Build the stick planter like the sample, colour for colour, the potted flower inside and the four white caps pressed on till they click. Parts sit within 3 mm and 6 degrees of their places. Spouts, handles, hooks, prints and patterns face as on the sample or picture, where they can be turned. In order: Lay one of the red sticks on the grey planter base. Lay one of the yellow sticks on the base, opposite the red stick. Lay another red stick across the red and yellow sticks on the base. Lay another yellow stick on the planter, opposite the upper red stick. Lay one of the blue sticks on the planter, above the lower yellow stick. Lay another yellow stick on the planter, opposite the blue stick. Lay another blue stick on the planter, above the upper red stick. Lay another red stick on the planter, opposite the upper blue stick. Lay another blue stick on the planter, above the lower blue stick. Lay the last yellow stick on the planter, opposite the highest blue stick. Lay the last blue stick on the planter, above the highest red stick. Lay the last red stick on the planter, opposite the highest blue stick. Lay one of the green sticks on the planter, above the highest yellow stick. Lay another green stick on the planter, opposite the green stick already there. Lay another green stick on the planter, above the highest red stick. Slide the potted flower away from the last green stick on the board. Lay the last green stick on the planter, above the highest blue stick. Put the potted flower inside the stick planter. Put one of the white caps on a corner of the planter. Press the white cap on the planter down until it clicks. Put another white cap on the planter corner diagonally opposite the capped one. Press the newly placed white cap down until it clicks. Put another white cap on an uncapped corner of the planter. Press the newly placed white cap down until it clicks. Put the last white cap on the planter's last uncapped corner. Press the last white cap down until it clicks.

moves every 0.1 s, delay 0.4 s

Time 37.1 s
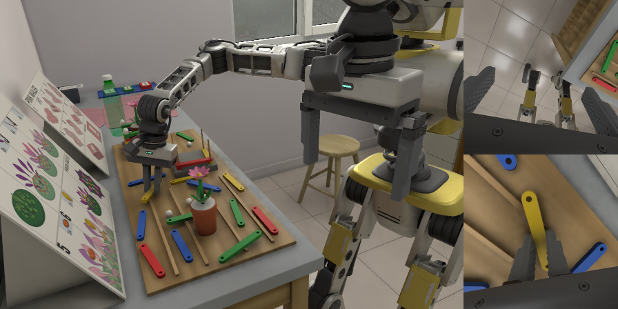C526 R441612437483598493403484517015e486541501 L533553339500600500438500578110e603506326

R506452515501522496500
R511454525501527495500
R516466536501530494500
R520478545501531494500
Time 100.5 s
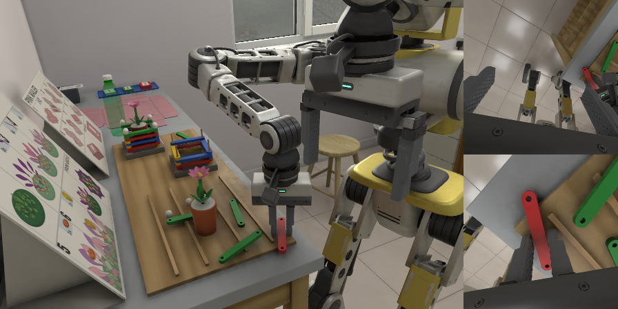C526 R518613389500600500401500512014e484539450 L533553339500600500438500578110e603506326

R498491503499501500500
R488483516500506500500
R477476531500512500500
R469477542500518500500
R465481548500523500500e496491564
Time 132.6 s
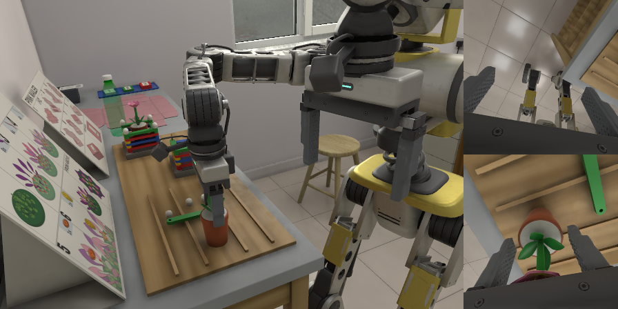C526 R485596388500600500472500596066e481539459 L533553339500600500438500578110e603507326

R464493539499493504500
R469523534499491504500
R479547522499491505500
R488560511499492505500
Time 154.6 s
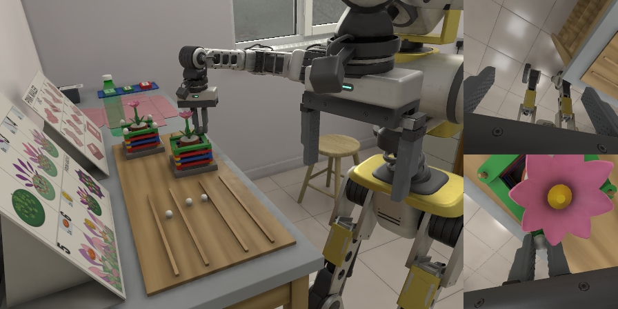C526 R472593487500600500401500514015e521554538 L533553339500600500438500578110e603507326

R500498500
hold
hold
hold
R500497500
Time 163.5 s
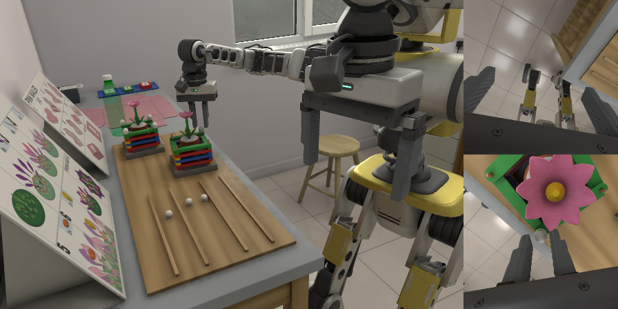C526 R472587487500600500401500514023e519554537 L533553339500600500438500578110e603507326

R500483497501503500500e494489497 Le500500501
R500483497501502500500e496484498 Le501500501
R500486495500502500500e497485498 Le499500501
R499491494499502500500e497491497
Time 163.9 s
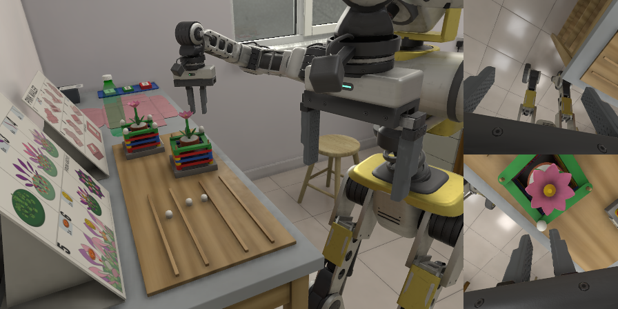C526 R472577486500600500401500517023e515552535 L533553339500600500438500578110e603507326

R499496494e497496497
R500498494500501500500e495498496
R500498493e496499496
R500498493500501500500e495498496
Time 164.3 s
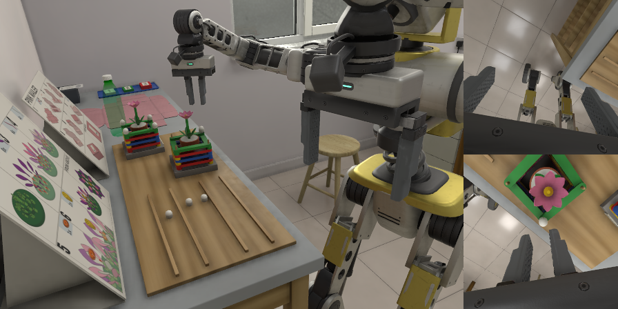C526 R472570484500600500402500521023e513547534 L533553339500600500438500578110e603507326

R500499494500502500500e496499496
R499499494e496499496
R499498493500501500500e496498495
R500498493500501500500e496498495
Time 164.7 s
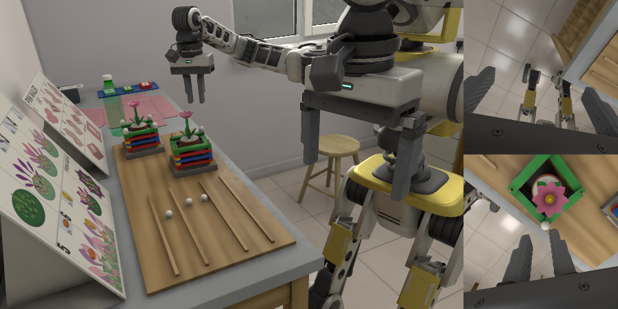C526 R471568481500600500403500523023e511545533 L533553339500600500438500578110e603507326

R500499494500501500500e496499496
R500499494500501500500e497499496
R499498494500501500500e495500495
R500498493500501500500e494503494
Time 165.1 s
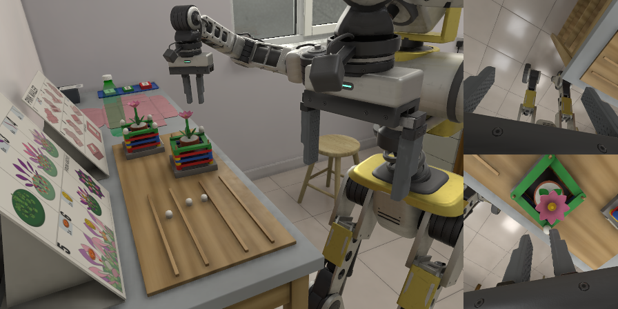C526 R471568478500600500403500525023e509545531 L533553339500600500438500578110e603506326

R500499494500502500500e496503495
R500499495500502500500e499493499 Le500500501
R500499495e501489499 Le500499501
R500498492500501500500e500487497
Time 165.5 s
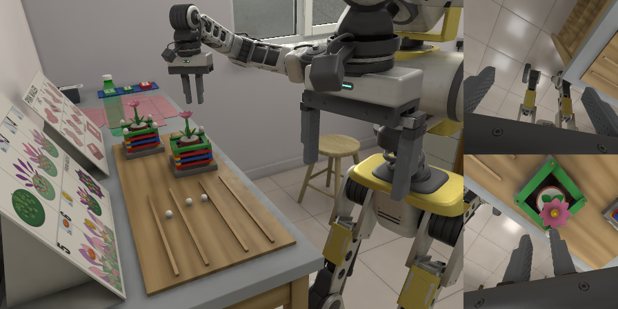C526 R471567476500600500403500526023e507544529 L533553339500600500438500578110e603506326

R499503480500503500500e499471495 Le499503499
R498516458500507500500e498443485
R497529437500511500500e491425467
R497540420500513500500e481422447
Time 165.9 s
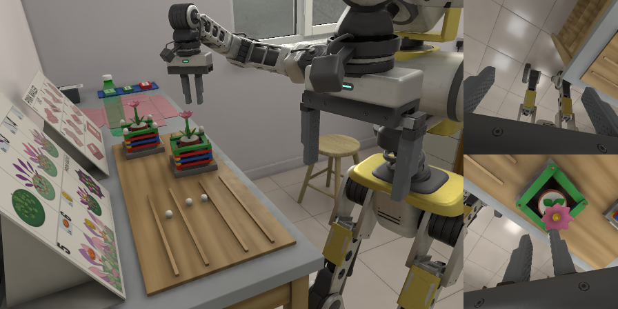C526 R471567474500600500404500529023e506544529 L533553339500600500438500578110e603506326

R498548411500513500500e472433429
R499552411499513499500
R500552420499513499500e468476422
R500547438499512500500e474497435
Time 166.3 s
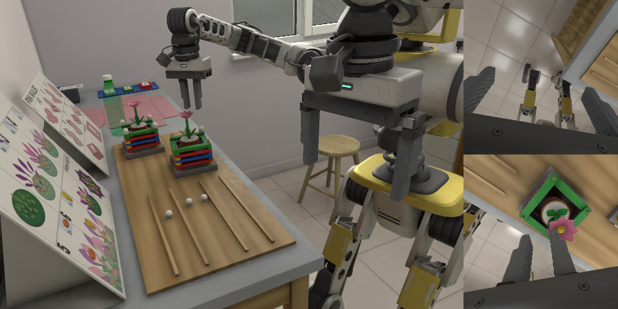C526 R470570467499600500407499536023e507532527 L533553339500600500438500578110e603507326

R499542456498509500500
R498538472498507500500
R498529485499505501500
R498514495
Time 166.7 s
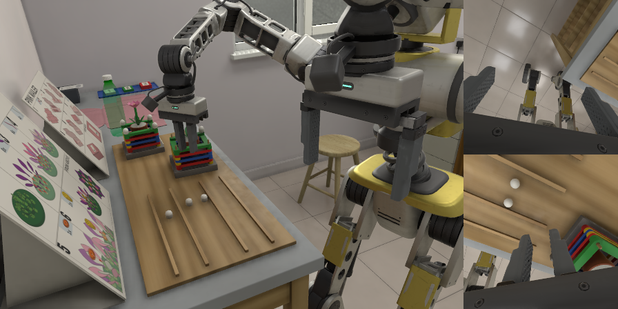C526 R468588435500600502415499552023e495512498 L533553339500600500438500578110e603507326

hold
hold
hold
R500500501
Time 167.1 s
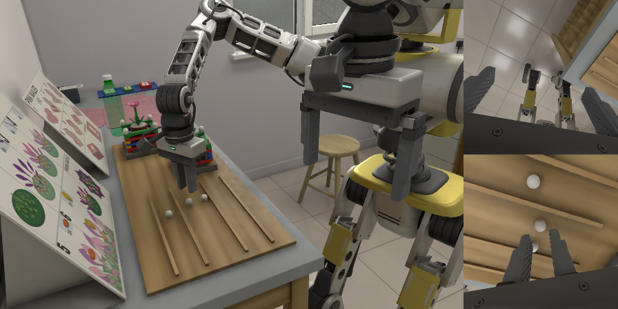C526 R467604421500600500421500561023e488515481 L533553339500600500438500578110e603507326

R500501501
R500510500
R500519500
R500520500
R500514500
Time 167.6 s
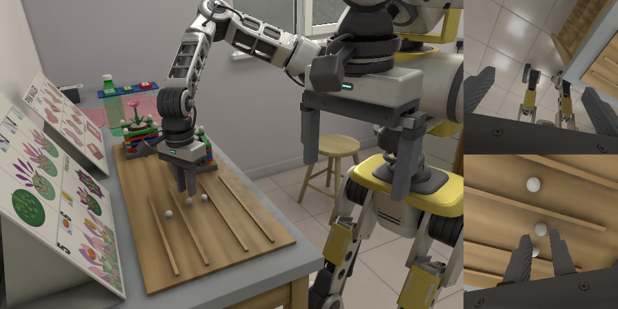C526 R467605421500600500421500561023e488515481 L533553339500600500438500578110e603507326

R500507500
hold
hold
hold
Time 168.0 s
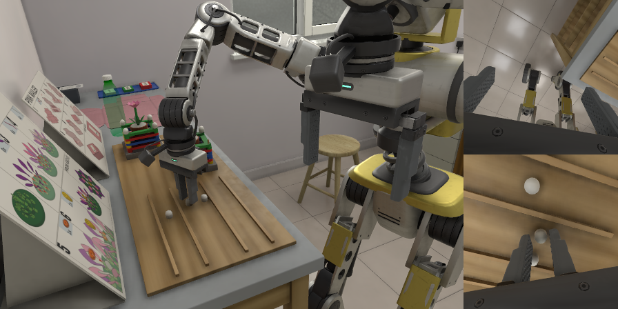C526 R467611421500600500421500561023e487518479 L533553339500600500438500578110e603507326

R500500500500500500477
hold
hold
hold
R500498500
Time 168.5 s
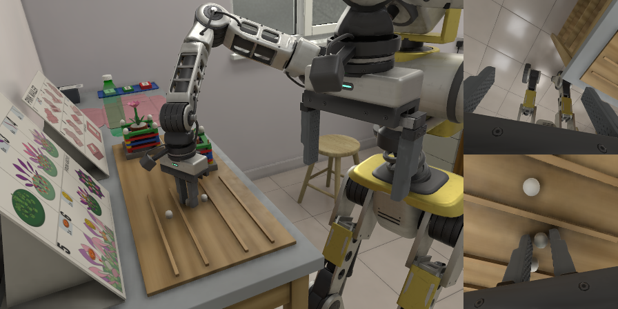C526 R467613421500600500421500561023e486518478 L533553339500600500438500578110e603507326

R500495500
R498485507
R494471520
R489462534
R486462546e514499552
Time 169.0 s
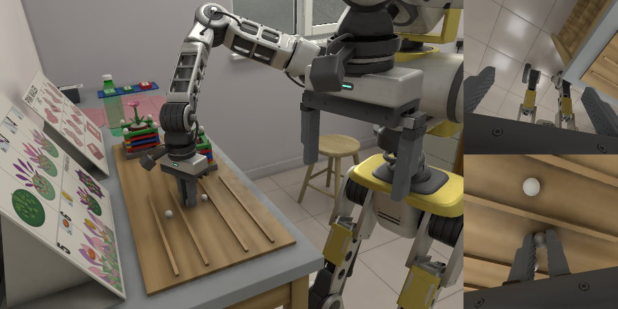C526 R467613421500600500421500561015e486518478 L533553339500600500438500578110e603507326

R484466552e516507555
R483468555
R484471551
R487477542
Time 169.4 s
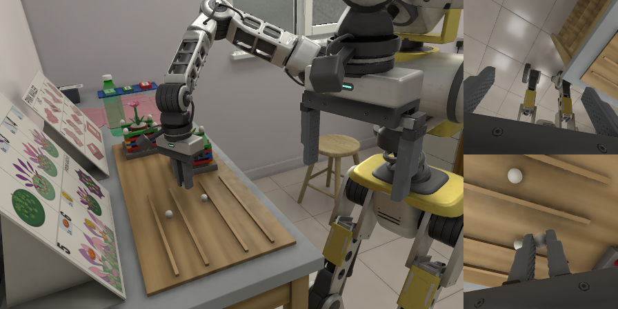C526 R465602429499600500421500561015e490515489 L533553339500600500438500578110e603507326

R491484529
R495493514
hold
R500500500
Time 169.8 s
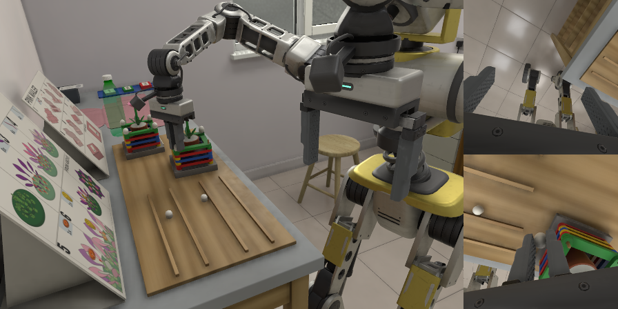C526 R459588452500600499421500561015e498519511 L533553339500600500438500578110e603507326

hold
R500504500
R500514500
R500519500
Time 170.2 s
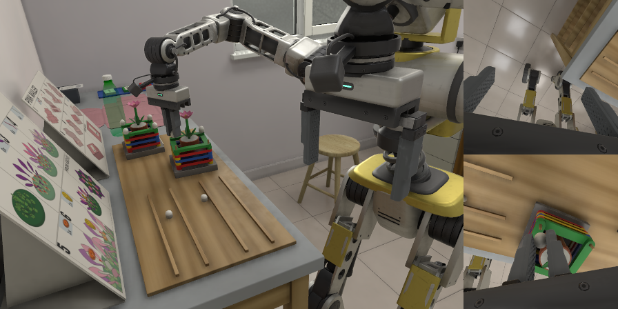C526 R456584459500600500421500561015e501522516 L533553339500600500438500578110e603507326

R500516500
R500511500
R500508500
R500506500
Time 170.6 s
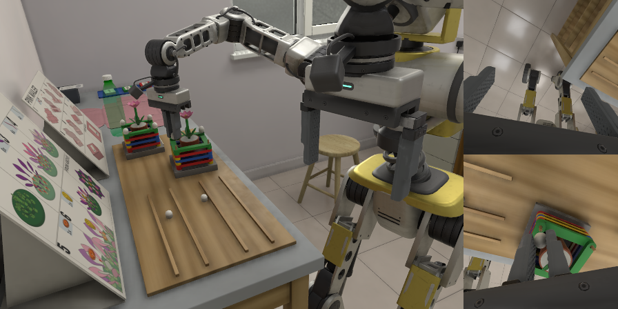C526 R457586459500600500421500561015e500523516 L533553339500600500438500578110e603507326

hold
R500501500
hold
hold
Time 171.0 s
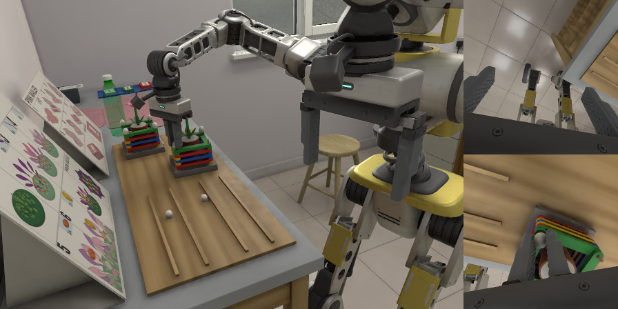C526 R457591459500600500421500561015e499524516 L533553339500600500438500578110e603507326

R500501500500500500510
R500501500500500500508
hold
R500500500
R500496500
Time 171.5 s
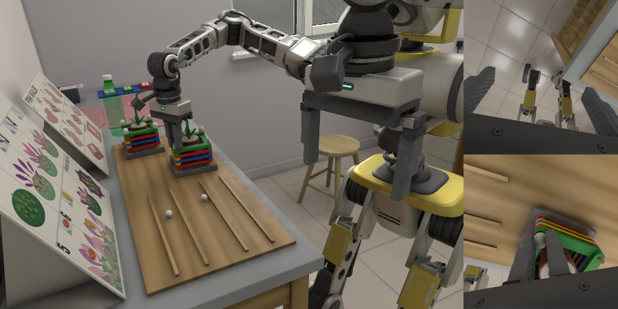C526 R457592459500600500421500561020e499524516 L533553339500600500438500578110e603507326

R500487500
R500483500
R500490500
hold
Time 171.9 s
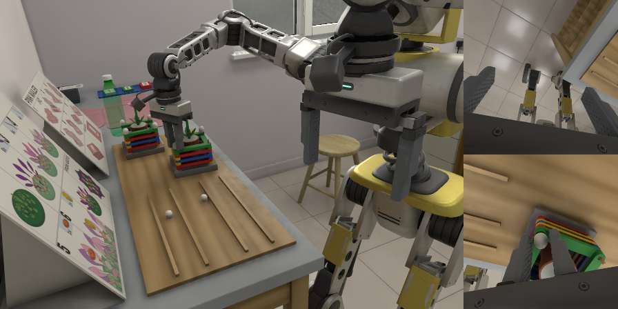C526 R457592459500600500421500561023e499524516 L533553339500600500438500578110e603507326

R500500500
hold
R500500500500500500477
hold
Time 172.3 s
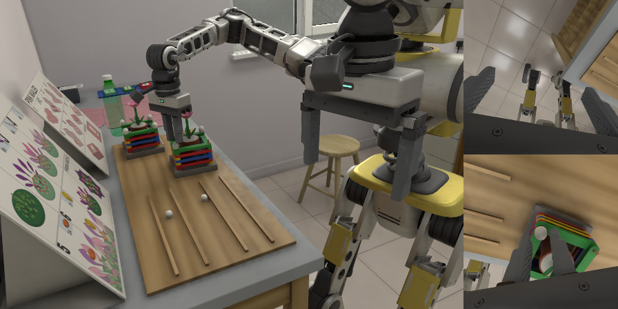C526 R457587459500600500421500561023e500523516 L533553339500600500438500578110e603507326

hold
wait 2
R500502500
R500505500
R500510500
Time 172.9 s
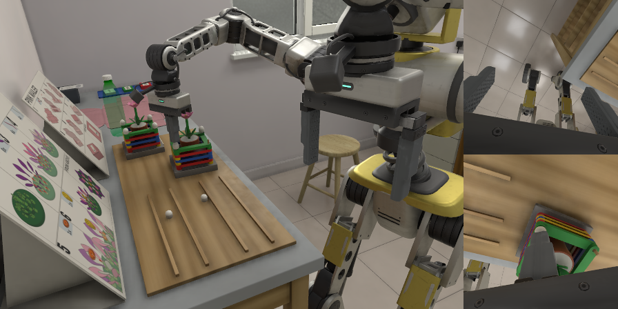C526 R457587459500600500421500561000e500523516 L533553339500600500438500578110e603507326

R500514500
R500520500500500499500
R500523501
R500523501
R500517501
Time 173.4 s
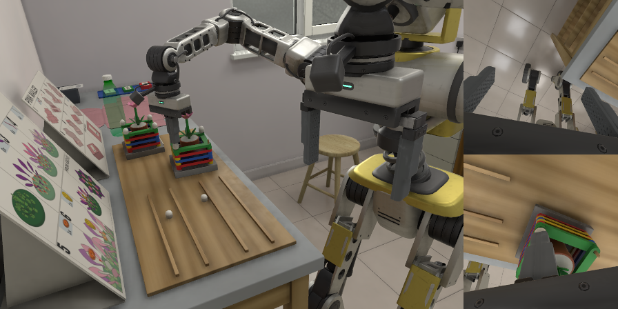C526 R456588459499600500421499561000e500523516 L533553339500600500438500578110e603507326

R500504501
R500497501e501503503
R500496500
hold
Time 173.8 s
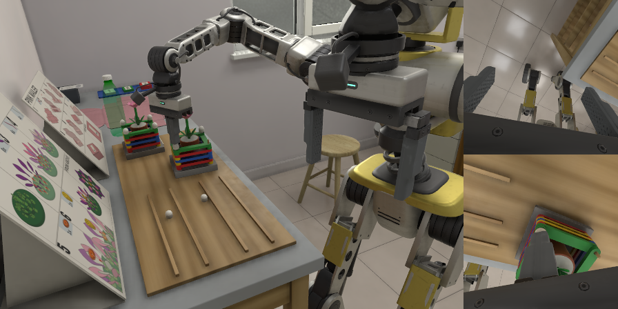C526 R456589459498600500421498561000e500523516 L534553339500600500438500578110e603507326

hold
hold
hold
hold
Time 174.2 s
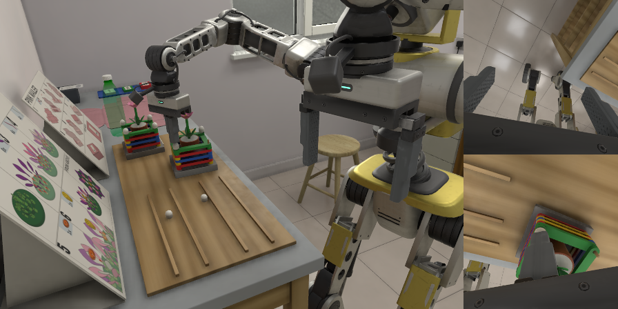C526 R456588459500600500421500561000e500524516 L533553339500600500438500578110e603507326

hold
R500501500
hold
hold
hold
R500500500500500500523
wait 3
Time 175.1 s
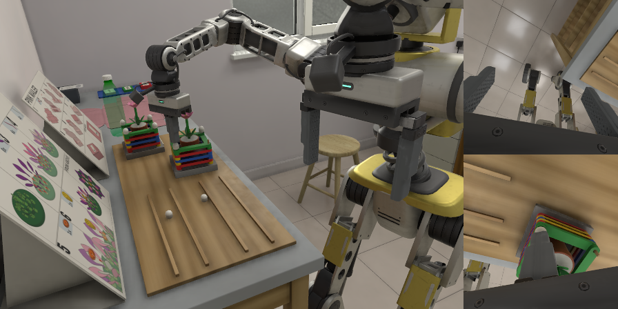C526 R457588459500600500421500561000e500524516 L533553339500600500438500578110e603507326

R500504500
R500513500
R500516501
R500509501
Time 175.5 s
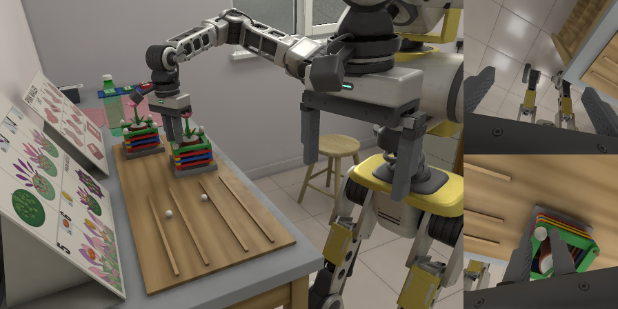C526 R457588459500600500421500561023e500524516 L533553339500600500438500578110e603507326

hold
hold
R500500500500500500477
hold
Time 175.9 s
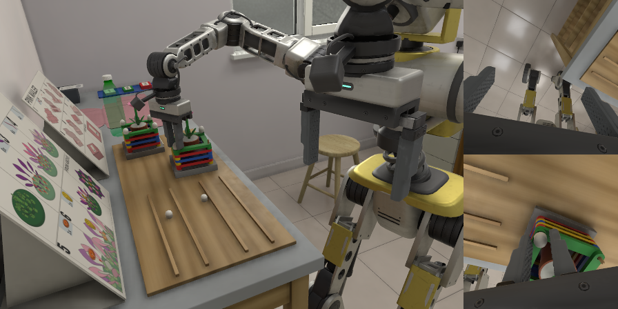C526 R456592460500600500421500561023e499525516 L533553339500600500438500578110e603507326

hold
hold
hold
R500500500
R500499500
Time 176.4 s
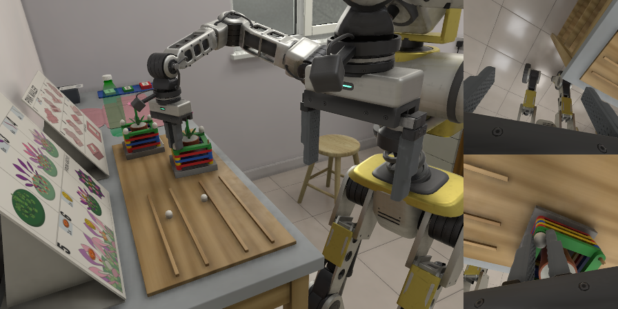C526 R457593460500600500421500561015e499525516 L533553339500600500438500578110e603507326

hold
hold
R500499500500500500510
R500499500500500500508
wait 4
R500493499
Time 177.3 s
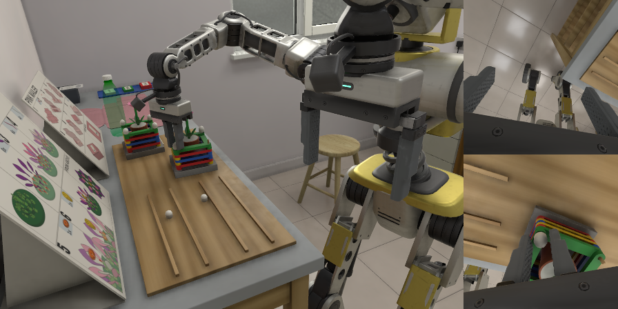C526 R457592460500600500421500561023e499525516 L533553339500600500438500578110e603507326

R501478498500502500500
R507474488500506500500
R518487470500512500500
R526505457500516500500
R528521454500519500500
R527530455500521500500
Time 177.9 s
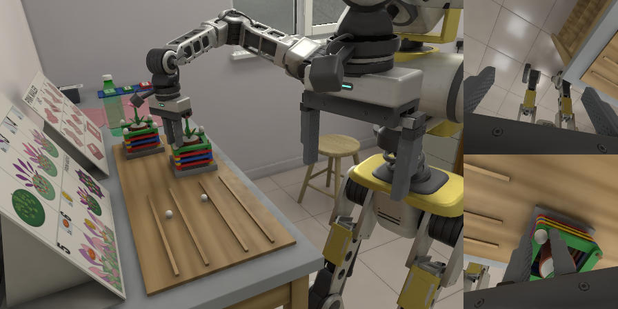C526 R457588459500600500422500562023e500523516 L533553339500600500438500578110e603507326

R526534456499521500500
R523534461499518500500e487497458
R518531472499513500500e489502466
R511523483499508500500
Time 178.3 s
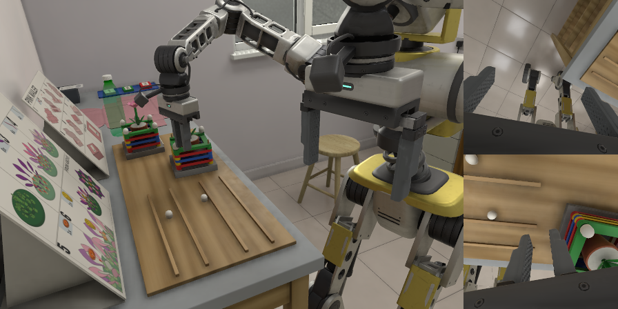C526 R466588443500600501437499578023e497514505 L533553339500600500438500578110e603507326

R504511492
hold
hold
hold
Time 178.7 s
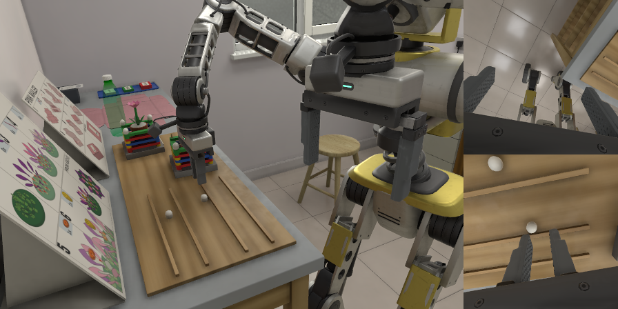C526 R475602427500600501459499591023e491511487 L533553339500600500438500578110e603507326

R500506500
R501511500
R500513500
R500512500
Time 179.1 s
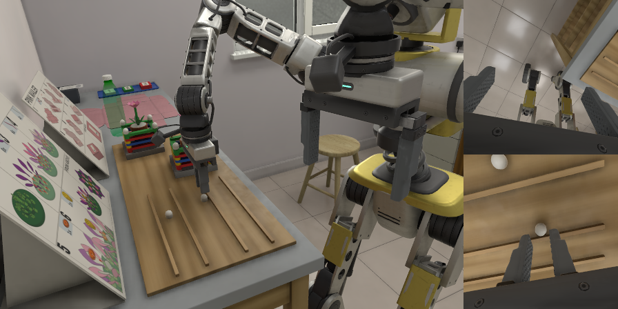C526 R476605425500600500462500592023e491511484 L533553339500600500438500578110e603507326

R500512501
R500511500
R500506500
R500502500
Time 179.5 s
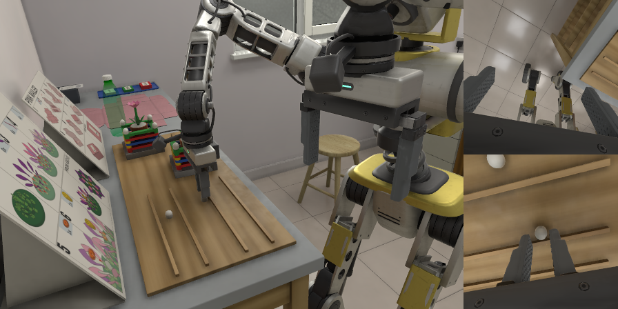C526 R476609425500600500462500592023e490513482 L533553339500600500438500578110e603507326

hold
hold
R500500500500500500477
hold
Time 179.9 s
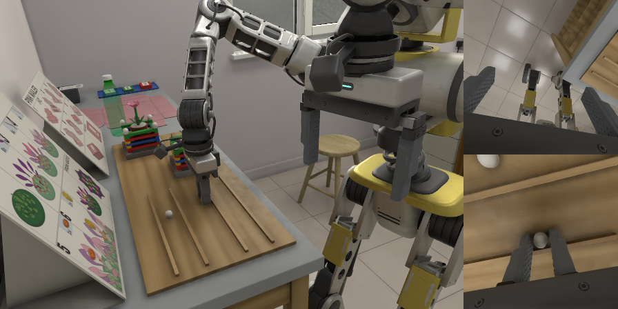C526 R476613425500600500462500592023e489514481 L533553339500600500438500578110e603507326

hold
hold
R500498500
R500494500
R500483508500503500500
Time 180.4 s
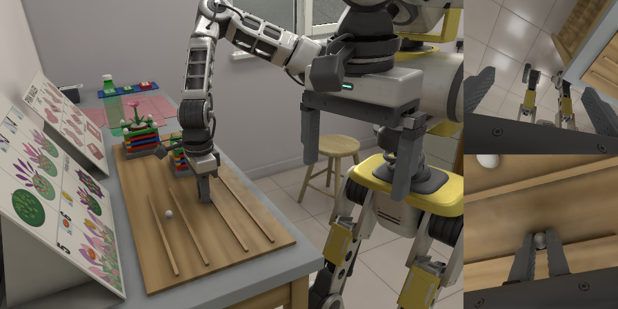C526 R476613425500600500462500592015e488514481 L533553339500600500438500578110e603507326

R500469523500508500500
R501462539500514500500
R501463551500519499500
R501469553501521499500e525512565
R502475547501519499500
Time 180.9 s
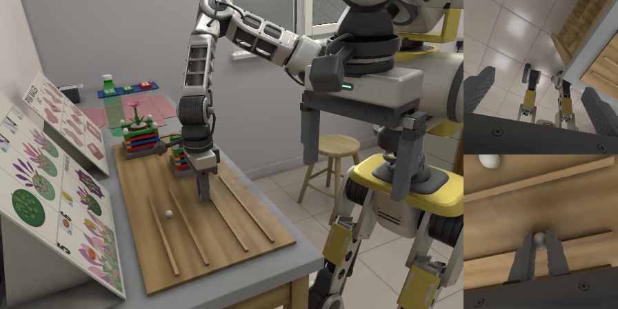C526 R476610426499600500463500593015e490513483 L533553339500600500438500578110e603507326

R501479542501516500500
R501480539501514500500e524519538
R501481537501513500500e524515531
R501486529501509500500e520505520
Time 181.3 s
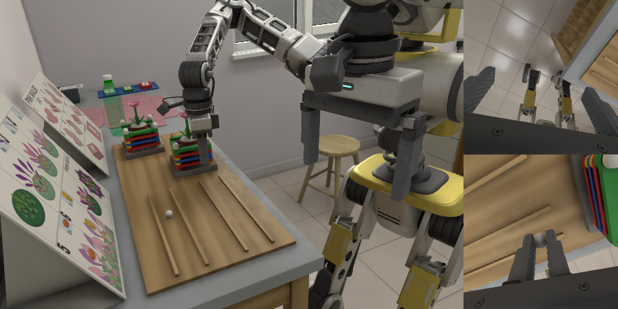C526 R477594446500600499488501599015e500512509 L533553339500600500438500578110e603507326

R501493515
hold
R500501500501501499500
hold
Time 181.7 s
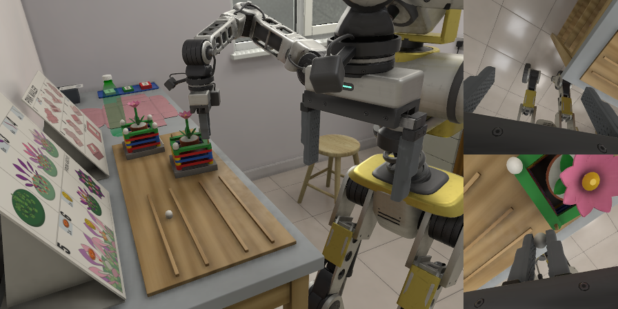C526 R478585462500600499510501600015e512520526 L533553339500600500438500578110e603507326

R499500500500500500500
R499505500
R500515500
R500519500
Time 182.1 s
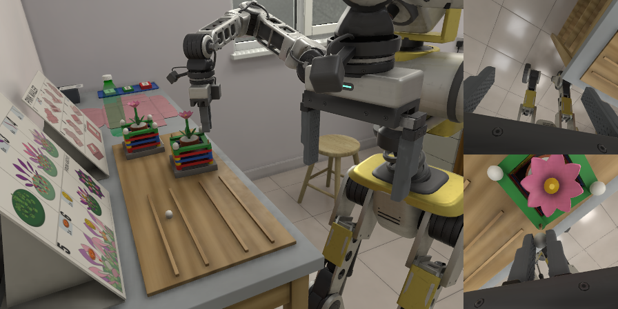C526 R478584466500600500513500599015e514520528 L533553339500600500438500578110e603507326

R500515500
R500510500
R500508500
R500506500
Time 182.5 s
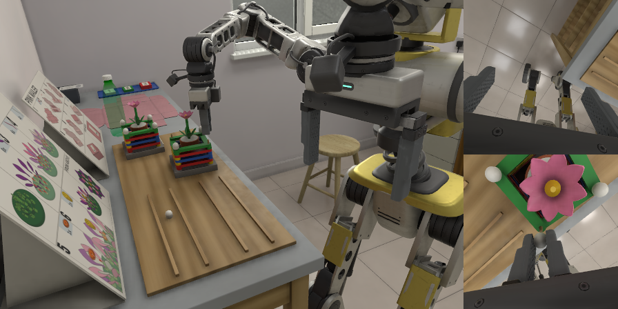C526 R478587466500600500513500599015e513521528 L533553339500600500438500578110e603507326

hold
hold
R500501500500500500510
R500501500500500500508
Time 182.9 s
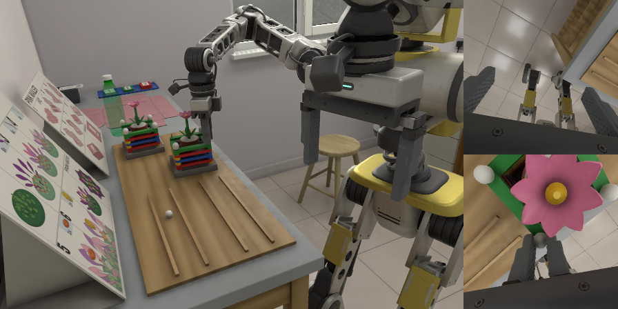C526 R478592466500600500513500599015e512522528 L533553339500600500438500578110e603507326

hold
hold
R500498500
R500490500
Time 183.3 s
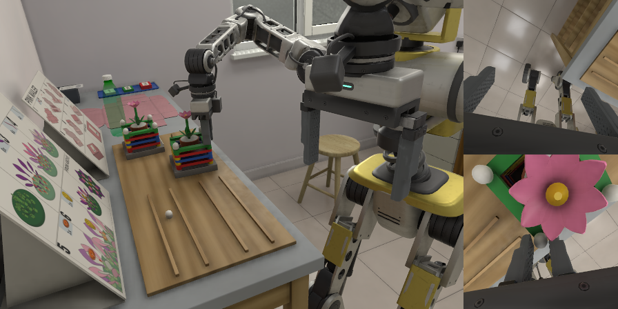C526 R478593466500600500513500599025e512523528 L533553339500600500438500578110e603507326

R500483500
R500487500
R500495500
hold
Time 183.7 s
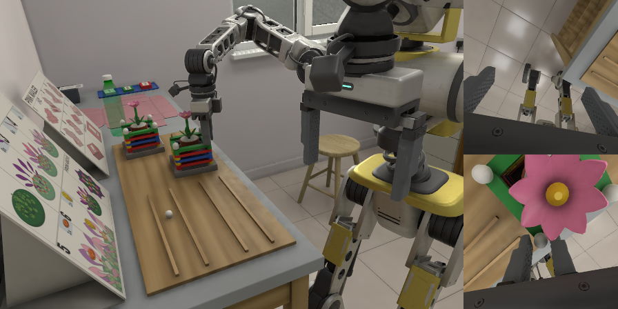C526 R478592466500600500513500599023e512523528 L533553339500600500438500578110e603507326

hold
R500500500500500500477
hold
hold
hold
